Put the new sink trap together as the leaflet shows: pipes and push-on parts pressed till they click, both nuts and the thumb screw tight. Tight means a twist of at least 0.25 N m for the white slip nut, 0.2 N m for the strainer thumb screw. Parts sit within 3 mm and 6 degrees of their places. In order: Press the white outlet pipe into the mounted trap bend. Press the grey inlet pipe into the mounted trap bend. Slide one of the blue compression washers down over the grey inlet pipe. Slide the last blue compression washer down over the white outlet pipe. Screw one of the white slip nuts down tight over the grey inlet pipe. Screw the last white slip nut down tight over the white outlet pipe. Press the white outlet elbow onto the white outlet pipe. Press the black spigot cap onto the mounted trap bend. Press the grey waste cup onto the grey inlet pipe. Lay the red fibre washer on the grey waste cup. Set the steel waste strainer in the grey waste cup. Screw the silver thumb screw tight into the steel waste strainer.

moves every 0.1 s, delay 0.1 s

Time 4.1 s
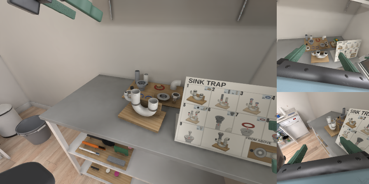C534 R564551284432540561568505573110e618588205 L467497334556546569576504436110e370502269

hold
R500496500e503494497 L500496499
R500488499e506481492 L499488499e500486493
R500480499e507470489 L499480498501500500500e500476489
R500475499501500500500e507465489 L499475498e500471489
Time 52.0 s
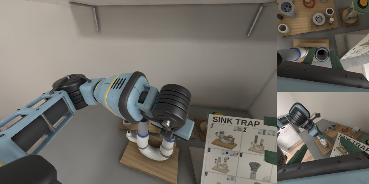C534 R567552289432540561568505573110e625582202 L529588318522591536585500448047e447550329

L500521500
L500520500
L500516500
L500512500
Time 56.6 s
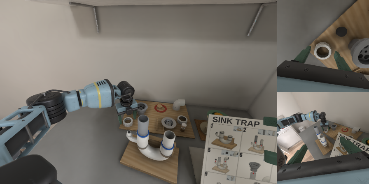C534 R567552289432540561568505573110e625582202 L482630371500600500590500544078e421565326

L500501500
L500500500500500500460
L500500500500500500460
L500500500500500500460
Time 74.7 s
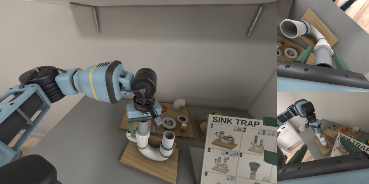C534 R567552289432540561568505573110e625582202 L503594324500600500404500471072e427544328

L500499500500444499500
L500500500501444500500
L500500500501445500500e500495499
L500501500500444500500
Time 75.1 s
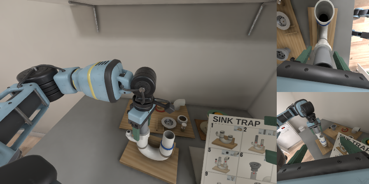C534 R567552289432540561568505573110e625582202 L503592324500600500458500409072e426542328

L500500500500444500500
L500501500500445500500
L500499500501445500500e499496500
L500500500501445500500
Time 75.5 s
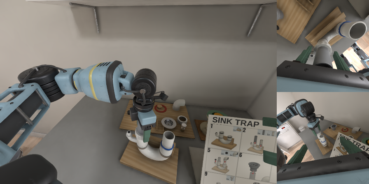C534 R567553289432540561568505573110e625582202 L503594324500600500539500408072e427542328

L500500500501444500500
L500500500501445500500
L500500500501445500500e499496500
L500500500500445500500
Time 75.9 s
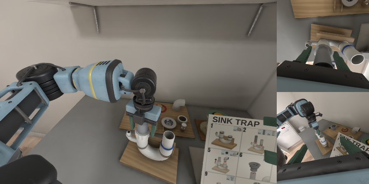C534 R567552289432540561568505573110e625582202 L503593324500600500594500467072e426541328

L500499500500444500500
L500499500501444500500e499494499
L500501500501444500500
L500501500501449500500
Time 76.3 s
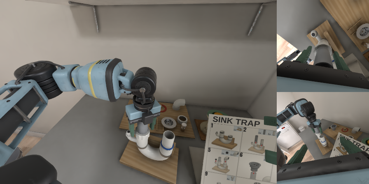C534 R567552289432540561568505573110e625582202 L503593324500600500588500548072e426539328

L499502500500468500500
L500499500
L500499500500498500500
L500500500500500500460
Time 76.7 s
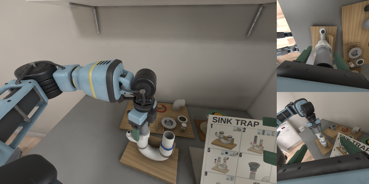C534 R567553289432540561568505573110e625582202 L503594324500600500554500584072e426539328

L500500500500500500460
L500500500500500500460
L500500500500500500460
L500500500500500500490
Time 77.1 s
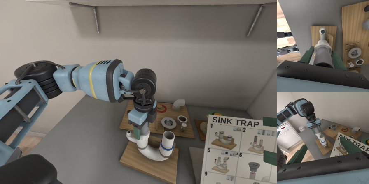C534 R567553289432540561568505573110e625582202 L503594324500600500554500584059e426539328

L500500500500500500490
L500500500500500500490
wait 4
L500500500500524500500
L500500500499547500500
L500500500499555500500e500500500
L500500500499555500500
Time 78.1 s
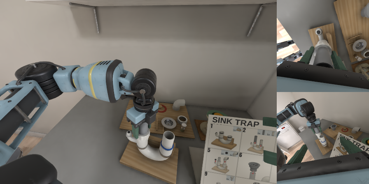C534 R567553289432540561568505573110e625582202 L503594324500600500579500561058e426540328

L500500500499555501500
L500500499499556501500
L500500499499555501500
L499500499499556501500e501499500
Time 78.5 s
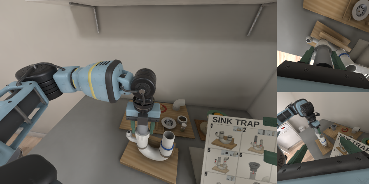C534 R567553289432540561568505573110e625582202 L503594324501600500599499483058e426541328

L499500500499556501500
L499500500500556501500
L500500500500555501500
L500500500500556501500
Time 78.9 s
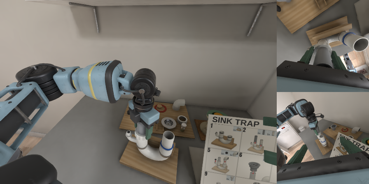C534 R567552289432540561568505573110e625582202 L503594324501600500553500415058e426542328

L500500500500556501500
L500500500500556501500e500499500
L500500500500555501500
L500500500499555500500
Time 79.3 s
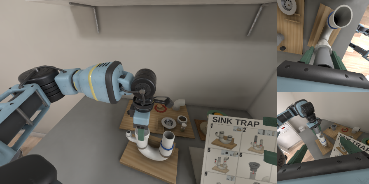C534 R567553289432540561568505573110e625582202 L503594324500600500472500404058e426543328

L500500500499556500500
L500500500499556501500
L500500500499556501500e501500501
L500500500499556501500
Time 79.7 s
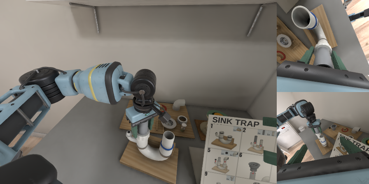C534 R567553289432540561568505573110e625582202 L503594324501600500410501456058e426545328

L500500500499556501500
L500500500500556501500e502501500
L500500500500555502500
L500500500500555502500
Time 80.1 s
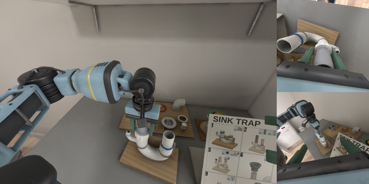C534 R567551289432540561568504573110e625582202 L503593324501600500407501537058e426544328

L500500500500556501500e502499500
L500500500500552501500
L500500500500532501500
L500500500501512501500
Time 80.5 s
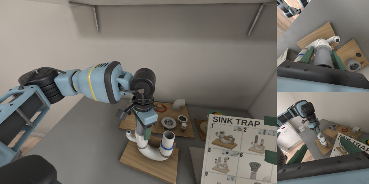C534 R567552289432540561568505573110e625582202 L503594324501600499463501593058e426545328

hold
hold
L500500500501500501514
hold
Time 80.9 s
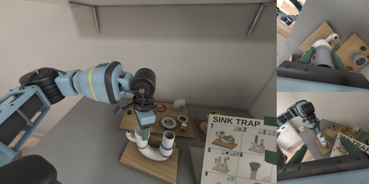C534 R567552289432540561568505573110e625582202 L503594324500600499473501596058e426545328

hold
hold
L500500500500496500500
L500500500500477500500
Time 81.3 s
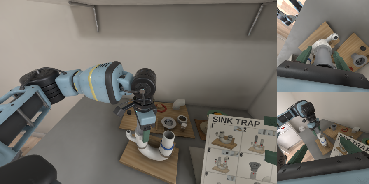C534 R567552289432540561568505573110e625582202 L503594324500600500473500596072e427545328

L500500500500457500500
L500500500501448500500e500497500
L500500500501447500500
L500500500501446499500
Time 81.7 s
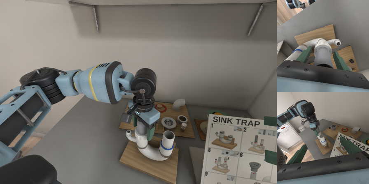C534 R567552289432540561568505573110e625582202 L503594324500600500428500570072e427544328

L500499500500447499500
L500500500500447500500e500497500
L500500500500446500500
L500500500501446500500
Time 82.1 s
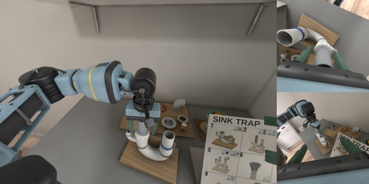C534 R567552289432540561568505573110e625582202 L503593324500600500400500496072e426544328

L500500500501447500500e499498500
L500500500500447500500
L500500500500446499500
L500500500501446500500e499495499
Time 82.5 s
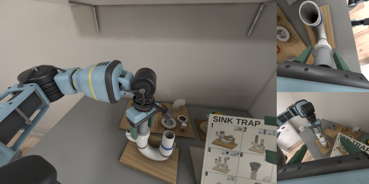C534 R567551289432540561568505573110e625582202 L503593324500600500433500425072e426543328

L500500500501446500500
L500500500501446500500
L500502499500447500500
L500499500500447499500e499497500
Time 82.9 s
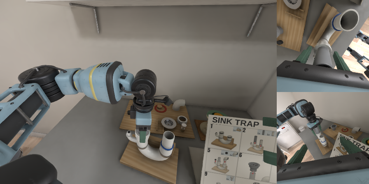C534 R567553289432540561568505573110e625583202 L503595324500600500508500400072e427543328

L500499500501447499500
L500500500501446500500
L500499500500446500500
L500500500500446500500e500497500
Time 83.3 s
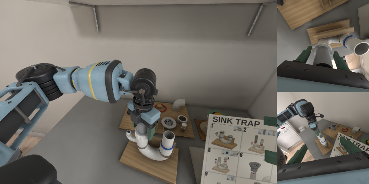C534 R567552289432540561568505573110e625582202 L503594324500600500577500437072e426541328

L500500500501447500500
L500500500501447500500
L500500500500450500500e500495499
L500500500500469500500
